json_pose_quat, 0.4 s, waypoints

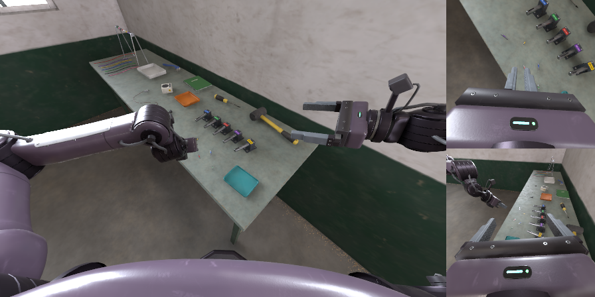R 446 -197 1209, 48 83 -29, 87 -48 9, 110. L 517 159 1010, 67 5 -74, 15 -99 8, 15. Camera 132 2 1456, 65 2 -76, 3 -100 0
{"right": {"position": [0.446, -0.197, 1.209], "rotation": [0.273, -0.677, -0.432, -0.529], "gripper": 0.110}, "left": {"position": [0.517, 0.159, 1.010], "rotation": [0.008, 0.929, 0.085, 0.359], "gripper": 0.015}}

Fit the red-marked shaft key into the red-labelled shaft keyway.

{"right": {"position": [0.446, -0.198, 1.209]}, "left": {"position": [0.546, 0.114, 0.913], "rotation": [-0.060, 0.941, 0.233, 0.238]}}
